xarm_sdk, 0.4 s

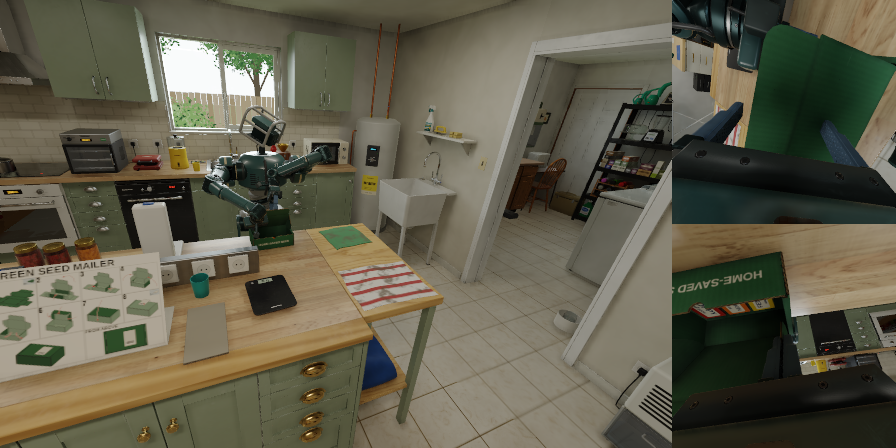R 437 -115 120, -71 -3 -70, 9 -100 -5, 2. L 419 -9 197, 65 -13 -75, -76 -6 -65, 108. Base. Camera 1798 -252 770, -83 37 -42, 37 92 6
right.set_servo_cartesian([437.4, -115.1, 119.6, -176.3, 45.2, 7.5])
right.set_gripper_position(14)
left.set_servo_cartesian([418.8, -9.2, 196.5, -139.0, -8.0, -92.6])
left.set_gripper_position(837)
base.move(0.0, 0.0, 0.0)

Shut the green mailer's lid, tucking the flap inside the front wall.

right.set_servo_cartesian([437.5, -115.3, 118.9, -175.9, 45.1, 7.8])
right.set_gripper_position(0)
left.set_servo_cartesian([426.2, -16.3, 188.9, -137.3, -8.7, -95.3])
base.move(-0.2, -0.1, 0.0)
